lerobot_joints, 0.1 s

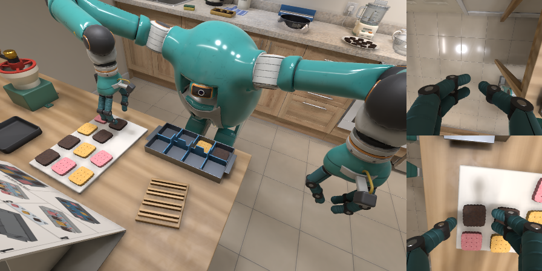R joints 134 74 -88 124 110 -83 63, 417 -153 69, 1 1 -100, 97 23 1, 54, tips 0 -36 145, 12 35 146, -12 35 147. L joints 142 107 -96 99 102 -107 116, 435 480 152, -2 11 -99, 11 -99 -11, 12, tips 0 15 145, 12 -14 146, -12 -14 146. Torso joints 366. Base. Camera 758 337 510, -65 -31 -69, -50 86 8
{"right_j1.pos": 133.6, "right_j2.pos": 74.3, "right_j3.pos": -88.0, "right_j4.pos": 123.6, "right_j5.pos": 109.6, "right_j6.pos": -82.8, "right_j7.pos": 62.9, "right_grip.pos": 43, "right_thumb_x.pos": 0.0, "right_thumb_y.pos": -36.1, "right_thumb_z.pos": 145.2, "right_index_x.pos": 11.5, "right_index_y.pos": 35.0, "right_index_z.pos": 146.4, "right_middle_x.pos": -11.5, "right_middle_y.pos": 34.9, "right_middle_z.pos": 146.6, "left_j1.pos": 142.0, "left_j2.pos": 107.1, "left_j3.pos": -96.4, "left_j4.pos": 98.7, "left_j5.pos": 102.4, "left_j6.pos": -106.7, "left_j7.pos": 116.0, "left_grip.pos": 9, "left_thumb_x.pos": 0.0, "left_thumb_y.pos": 15.1, "left_thumb_z.pos": 145.0, "left_index_x.pos": 11.5, "left_index_y.pos": -13.7, "left_index_z.pos": 146.3, "left_middle_x.pos": -11.5, "left_middle_y.pos": -13.9, "left_middle_z.pos": 146.4, "t1.pos": 365.6, "forward.pos": 0.0, "left.pos": 0.0, "turn_left.pos": 0.0}

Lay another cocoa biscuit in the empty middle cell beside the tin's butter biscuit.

{"right_j1.pos": 132.6, "right_j2.pos": 74.7, "right_j3.pos": -88.9, "right_j4.pos": 123.7, "right_j5.pos": 108.5, "right_j6.pos": -82.3, "right_j7.pos": 66.9, "right_grip.pos": 43, "right_thumb_x.pos": 0.0, "right_thumb_y.pos": -36.5, "right_thumb_z.pos": 145.2, "right_index_x.pos": 11.5, "right_index_y.pos": 35.4, "right_index_z.pos": 146.5, "right_middle_x.pos": -11.5, "right_middle_y.pos": 35.2, "right_middle_z.pos": 146.7, "left_j1.pos": 142.0, "left_j2.pos": 107.1, "left_j3.pos": -96.4, "left_j4.pos": 98.7, "left_j5.pos": 102.3, "left_j6.pos": -106.7, "left_j7.pos": 116.0, "left_grip.pos": 9, "left_thumb_x.pos": 0.0, "left_thumb_y.pos": 15.3, "left_thumb_z.pos": 145.0, "left_index_x.pos": 11.5, "left_index_y.pos": -13.4, "left_index_z.pos": 146.3, "left_middle_x.pos": -11.5, "left_middle_y.pos": -13.4, "left_middle_z.pos": 146.4, "t1.pos": 365.5, "forward.pos": 0.0, "left.pos": 0.0, "turn_left.pos": 0.0}
